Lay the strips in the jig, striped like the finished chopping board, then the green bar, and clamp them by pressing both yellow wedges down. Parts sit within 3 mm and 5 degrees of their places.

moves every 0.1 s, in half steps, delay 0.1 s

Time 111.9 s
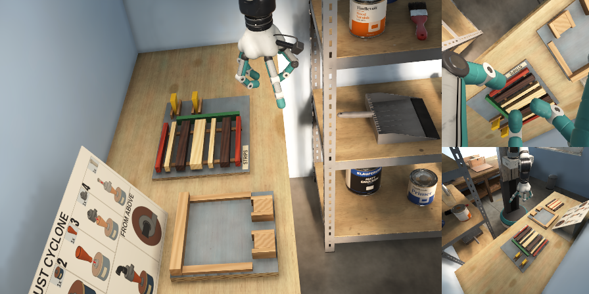C542 R501671495500600499400500507038t500471633i612464629m515521633r485521633l388464629e568553441

R501498499t500495501i501500500m500499500r501499500l499500500
Rt500499498
R503498500t500504498m501501501r499501501
Rt500508497i498500502m498498499r501498499l502500502
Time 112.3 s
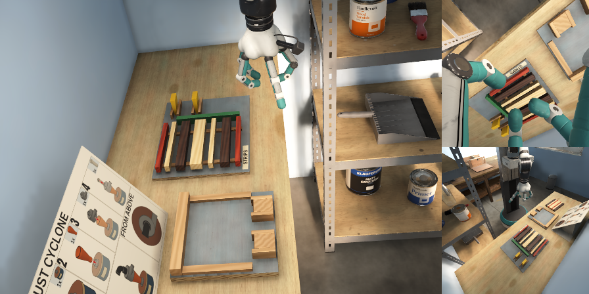C542 R501671495500600500400500507037t500469634i614463628m515519632r486520632l386463628e568553441

R503496500t500511495i496501504m495494496r504494496l504501504e503508497
Rt500501500i499500500m500501500r500501500l501500500e504514496
Re505516494
Re505516494
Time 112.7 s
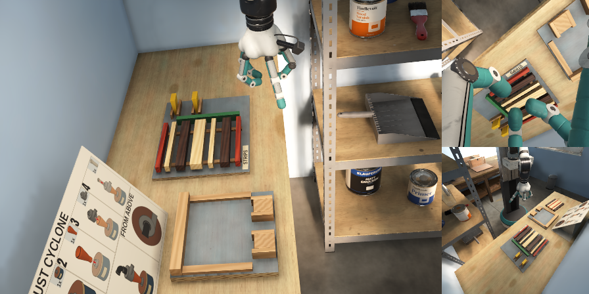C542 R501671495500600500400500507028t500477631i611464631m513517631r487517631l389464631e569554440

Rt500499501e507520493
Re508524494
Ri500500501l500500501e510526493
Re510528493
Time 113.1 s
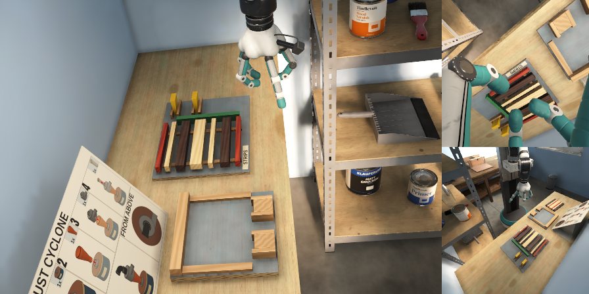C542 R501671495500600500400500507034t500475633i612464629m514520632r486520632l388464629e570558439

Ri500500501l500500501e510530493
Re510530493
Re510530493
Ri501500499l499500499e508532494
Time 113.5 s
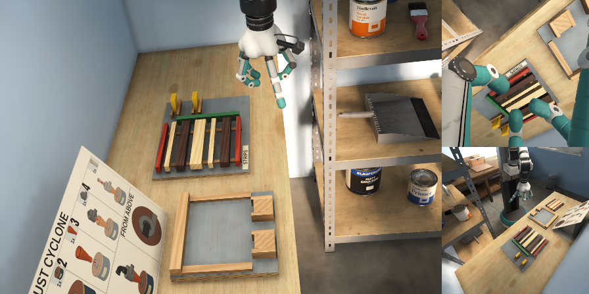C542 R501671495500600500400500507034t500475633i611464630m515520632r486520632l389464630e574566436

Re508532494
Re507532493
Ri502499498l498499498e505530494
Re504526496
